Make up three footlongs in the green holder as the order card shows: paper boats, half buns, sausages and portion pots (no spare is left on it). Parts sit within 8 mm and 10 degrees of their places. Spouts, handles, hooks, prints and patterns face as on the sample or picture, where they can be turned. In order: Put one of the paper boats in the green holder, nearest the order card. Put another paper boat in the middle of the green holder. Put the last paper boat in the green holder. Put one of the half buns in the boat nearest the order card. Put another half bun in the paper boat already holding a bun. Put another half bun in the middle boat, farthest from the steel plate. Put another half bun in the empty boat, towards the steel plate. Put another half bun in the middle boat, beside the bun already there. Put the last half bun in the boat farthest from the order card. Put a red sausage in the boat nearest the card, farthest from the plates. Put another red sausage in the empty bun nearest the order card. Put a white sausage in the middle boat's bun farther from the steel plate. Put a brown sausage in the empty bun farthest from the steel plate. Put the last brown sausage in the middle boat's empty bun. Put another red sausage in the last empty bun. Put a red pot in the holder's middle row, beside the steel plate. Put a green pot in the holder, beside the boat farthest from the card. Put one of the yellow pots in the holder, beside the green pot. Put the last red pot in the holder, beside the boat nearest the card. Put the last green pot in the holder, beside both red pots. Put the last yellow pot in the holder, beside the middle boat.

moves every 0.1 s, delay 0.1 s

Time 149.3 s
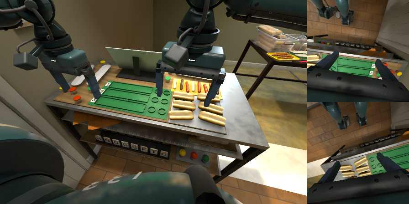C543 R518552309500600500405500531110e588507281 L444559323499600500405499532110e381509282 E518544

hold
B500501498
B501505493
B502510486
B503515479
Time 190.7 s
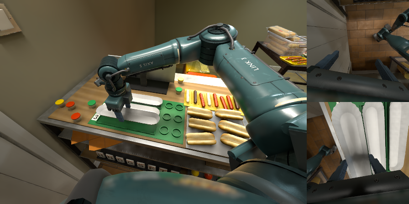C544 R467603333502600507523493597064e539529335 L386593250500600500587500451110e378520177 E476544

R500514501
R500506501
R500502501
hold
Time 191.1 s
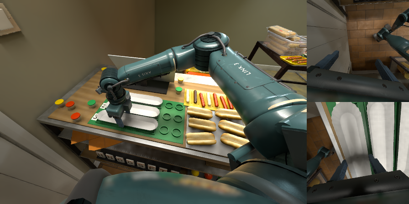C544 R467607333501600507523493597064e539532335 L386593250500600500587500451110e378520177 E476544

hold
hold
R498500500
R497500501
R495501501
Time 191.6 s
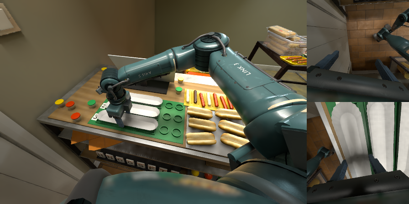C544 R466607333501600507522493597064e538532335 L386593250500600500587500451110e378520177 E476544

R495502501
R496503501
R498504501
R499505500
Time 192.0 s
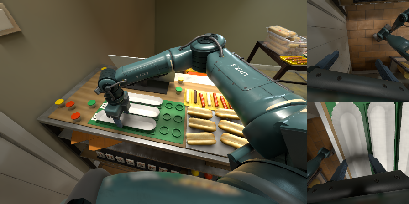C544 R464608334501600507522493597064e537533335 L386593250500600500587500451110e378520177 E476544

R500506500
R500505500
R500504500
R500503500
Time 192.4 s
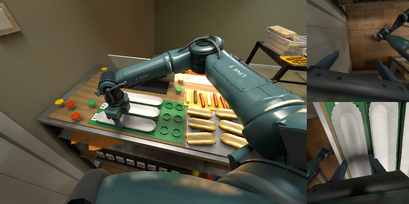C544 R464610334501600507522493597064e536534335 L386593250500600500587500451110e378520177 E476544

R500503500500500500505
hold
hold
hold
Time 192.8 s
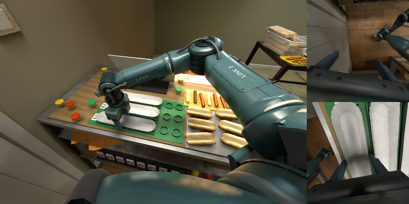C544 R464611334501600507522493597069e536534335 L386593250500600500587500451110e378520177 E476544

hold
hold
R501494500500499500500 L503495502
R502487499499498500500 L507487505
R504475497498496500500 L516475513
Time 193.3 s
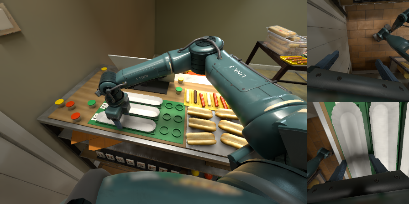C544 R465607333501600506520494598069e537533335 L389589251500600500587500451110e378521177 E476544

R506466494497493500490 L523467519500500499500
R506470494498492500500 L524469518e481562534
R505481495498493500500 L520475515e486561541
R504487496498494500500 L518478515e491546547
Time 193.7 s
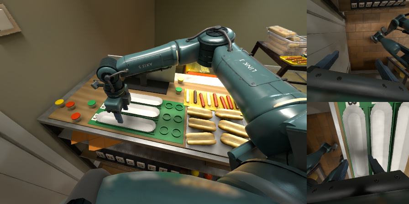C544 R467596331501600503510497599059e541528335 L398576259500600501587501451110e371544190 E476544

R504488496498495500500 L519480514e494522545
R504490497498496500500 L519479515e494499538
R504496497498497500500 L519478515e494484532
R502499498499497500500 L519477515e496477530
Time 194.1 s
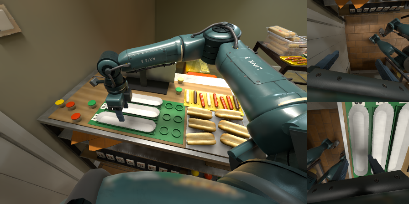C544 R469593330500600501504499600059e544526335 L406567265499600500587501451110e369546207 E476544

R502500498499497500500 L519477515e498478530
L522474518500500499500e500476535
R501500499e501499500 L530465524e505467546
Re501500500 L537456530e511459554
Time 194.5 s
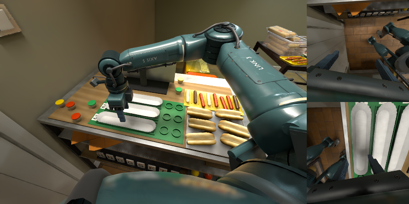C544 R469593329500600500502500600059e544526335 L417554274500600500587500451110e369535223 E476544

L539453531e518451550
L538454530e523445538
L534455526e526442524
L527459521e525447512
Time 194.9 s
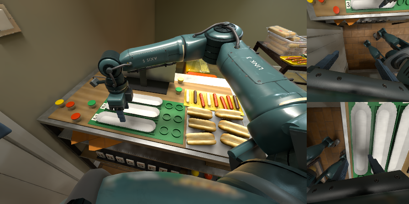C544 R469593329500600500502500600059e544526335 L431537285500600499587500451110e378512241 E476544

L517470513e519462503
L507483506e511479498
L501493502
hold
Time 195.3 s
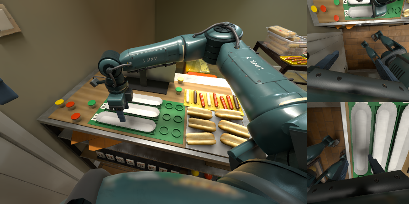C544 R469593329500600500502500600059e544526335 L435528289500600500587500451110e384501241 E476544

hold
hold
L500500500 B501501498
B503506488
B506513474
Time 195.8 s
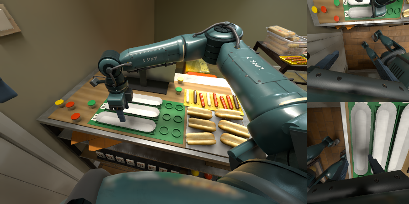C544 R469593329500600500502500600059e544526335 L435527289500600500587500451110e384501240 E476544

B510519459
B514525447
B517529439
B518531434
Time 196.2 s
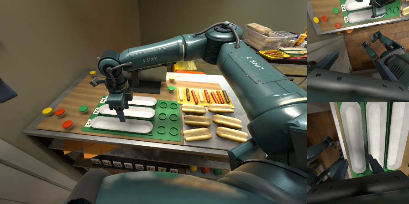C544 R469593329500600500502500600059e543526336 L435528289500600500587500451110e386501238 E476544

B518532432
B517531435
B515527442
B512522452
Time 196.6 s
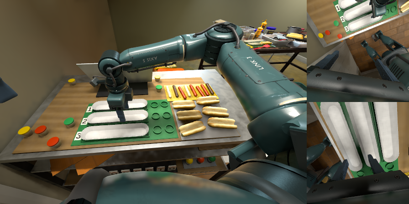C544 R470593329500600500502500600059e545526335 L435528289500600500587500451110e384501242 E476544

B509516465
B505510479
hold
hold
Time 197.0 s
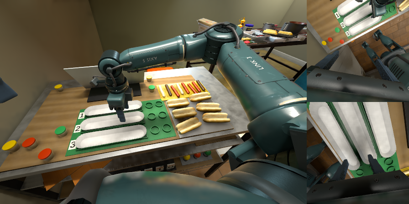C544 R470593329500600500502500600059e545526335 L435528289500600500587500451110e384501241 E476544

hold
hold
hold
hold
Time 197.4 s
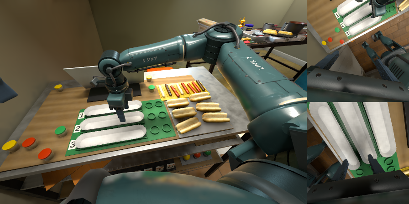C544 R469593329500600500502500600059e544526335 L435528289500600500587500451110e384501241 E476544

hold
R504500501
R511500503
R528501507
R544502512
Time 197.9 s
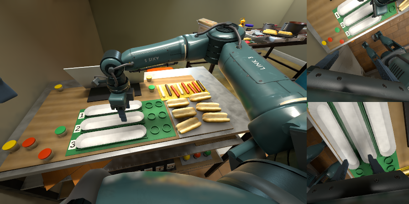C544 R473593330500600500502500600059e550526335 L435528289500600500587500451110e384501241 E476544

R557503515
R563504516
R566506517
R566506517e561506478
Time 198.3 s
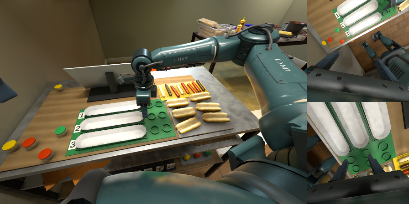C544 R498594337500600500502500600059e576529331 L435528289500600500587500451110e384501241 E476544

R566507517e557504473
R565508517
R565508517
R566508517
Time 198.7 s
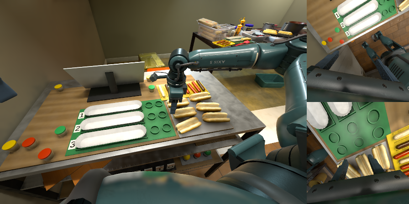C544 R526597345500600500502500600059e600532318 L435527289500600500587500451110e384501241 E476544

R566508517500500500500
R565507517
R562507516
R556507515
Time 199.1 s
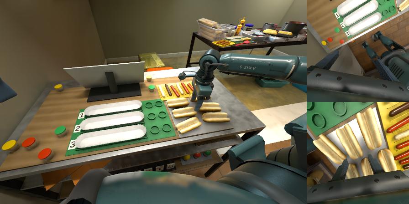C544 R555600353500600500502500600059e614536302 L435527289500600500587500451110e384501241 E476544

R541506511
R525504507500500500500
R511503503
R503502501
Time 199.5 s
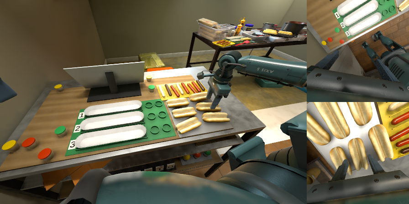C544 R571603357499600500502500600059e617538297 L435527289500600500587500451110e384501241 E476544

hold
hold
hold
R500501500
R501503501500499500500
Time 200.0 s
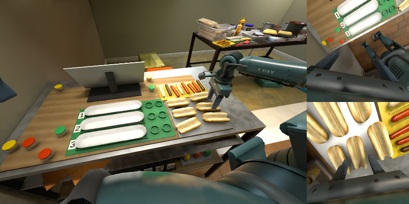C544 R571603357500600500502500600059e617538297 L435527289500600500587500451110e384501241 E476544

R502506501
R502508501500499500500
R502510500
R501512500
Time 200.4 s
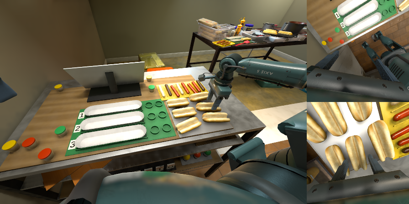C544 R572607357500600500500500600059e617538298 L435527289500600500587500451110e384501241 E476544

R500511500
R500508500500500500497
R500504500500500500496
R500500500
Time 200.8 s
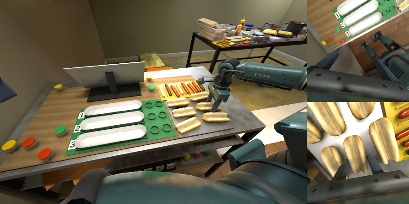C544 R572610357500600500500500600055e617538298 L435527289500600500587500451110e384501241 E476544

R500499500500500500497
hold
R499500500500500500497
hold
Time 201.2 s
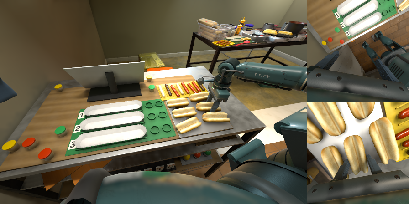C544 R572610357500600500500500600050e617538298 L435527289500600500587500451110e384501241 E476544

R500500500
R500500500500500500497
hold
hold
R500494500
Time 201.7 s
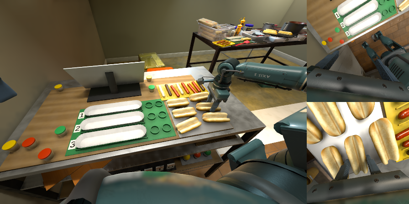C544 R572610357500600500500500600048e617538298 L435527289500600500587500451110e384501241 E476544

R499487500500500500497
R492475499500500500496
R482467499500499500509
R464473499500498500497e487492518
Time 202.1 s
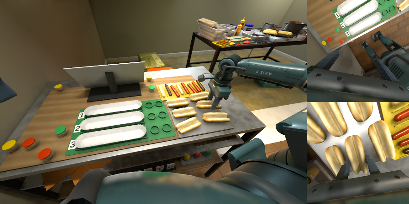C544 R568600357500600500500500600046e616537299 L435527289500600500587500451110e384501241 E476544

R448485498500498499500e480488529 Le500498500
R439494498500497499500e471487536
R435498498500497500496
R433500498500497500509
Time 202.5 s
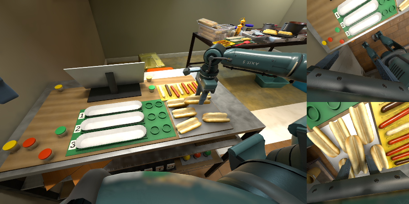C544 R547596356501600500496500600044e605532313 L435528289500600500587500451110e384501241 E476544

R433500498500497501497
R434500498500498501496
R433500498500498500509
R433500498500497500497e443494526
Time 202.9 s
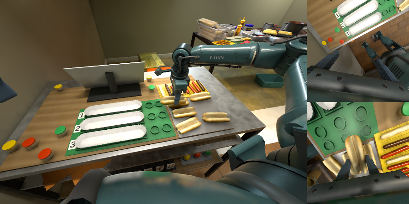C544 R517596355501600500493500600043e583530328 L435527289500600500587500451110e384501241 E476544

R433500498500497501500e443494520
R434500498500497501509
R433500498501497500509
R433500498501497500500
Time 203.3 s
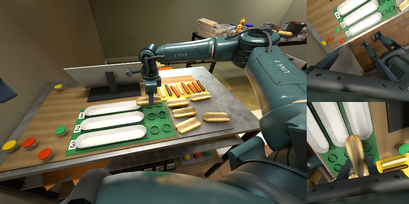C544 R484596353501600500488500599043e557529335 L435528289500600500587500451110e384501241 E476544

R433500498500497501500
R433500498500497501500
R434500498501497501500
R437500498501497500500
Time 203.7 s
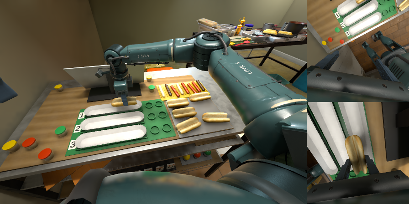C544 R459597352501600499484501599043e528532332 L435528289500600500587500451110e384501241 E476544

R442500499501497500500
R458504499
R475508500501499501500
R489512502
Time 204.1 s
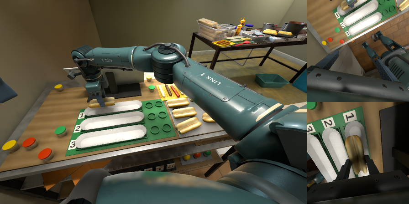C544 R437598351501600500481500598043e506537322 L435528289500600500587500451110e384501241 E476544

R497513502
R501510502
R501506501
hold
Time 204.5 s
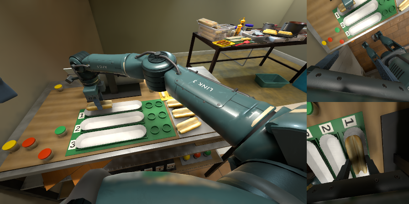C544 R436602351500600500481500598043e504539321 L435528289500600500587500451110e384501241 E476544

hold
hold
R501501501
R502504501
R502509501
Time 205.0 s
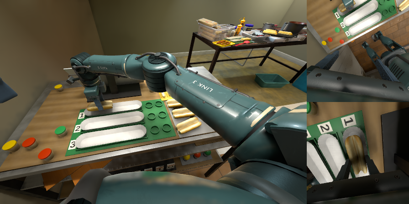C544 R436604351500600500481500598043e505540321 L435528289500600500587500451110e384501241 E476544

R501511501
R500511500
R500509500
R500505500
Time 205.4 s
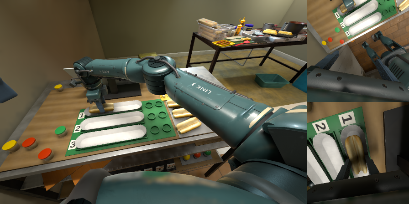C544 R436608351500600500481500598043e504542321 L435528289500600500587500451110e384501241 E476544

R500502500500500500515
hold
hold
hold
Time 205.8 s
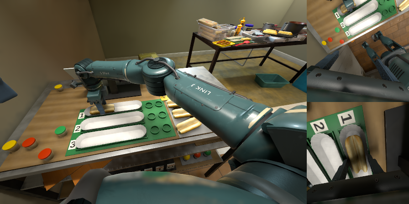C544 R436609351500600500481500598058e504542321 L435528289500600500587500451110e384501241 E476544

hold
hold
R500494500
R503487500
R513478502
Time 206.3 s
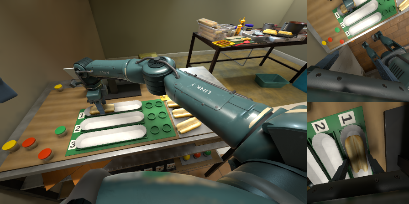C544 R437605351500600500481500598058e505541321 L435528289500600500587500451110e384501241 E476544

R527474504500501500500
R544481506
R558492508499502500500
R566499509e568488520
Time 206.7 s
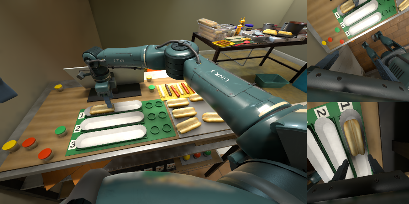C544 R454598354500600500482500598058e526534332 L435528289500600500587500451110e384501241 E476544

R568501509500502500500
R567501508500502499500
R567500508499503499500
R567500509
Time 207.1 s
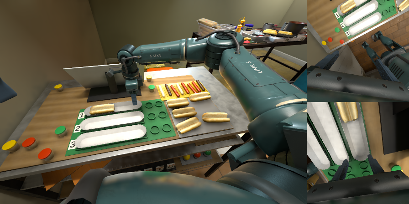C544 R483598358500600501486499599058e555530335 L435527289500600500587500451110e384501241 E476544

R568501509499502500500
R567501509499502500500
R567500509500502499500
R563500508500502499500e547499480
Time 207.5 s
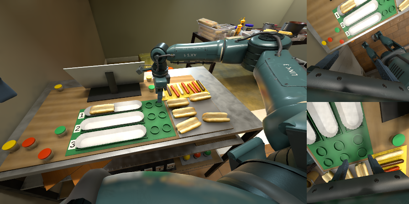C544 R516598363500600500489500599058e580531330 L435527289500600500587500451110e384501241 E476544

R557501507
R541503505499501500500
R525506503
R511510502500501499500
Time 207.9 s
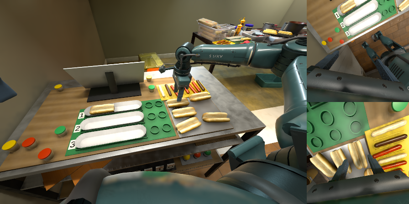C544 R532600365500600500490500600058e593532323 L435527289500600500587500451110e384501241 E476544

R504512501
R500509500
R499505500
hold
